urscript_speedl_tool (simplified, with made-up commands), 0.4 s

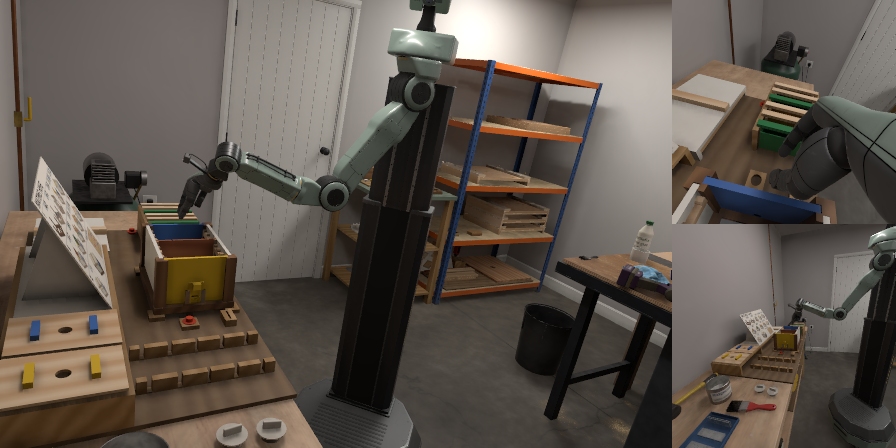R -416 477 1454, -36 92 -16, -35 2 94, 10, tips 19 36 149, 21 77 150, 8 52 89, -13 49 79. Base. Camera 679, 4 29 96, 99 -15 0

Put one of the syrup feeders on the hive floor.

speedl(in_tool([-0.006, 0.233, 0.052, 0.05, -0.07, -0.10]), a=5)
rq_move(233)
set_thumb([0.000, 0.000, 0.000])
set_index([0.000, 0.000, 0.000])
set_middle([0.000, 0.000, 0.000])
set_ring([0.000, 0.000, 0.000])
set_base([0.000, 0.000, 0.000])
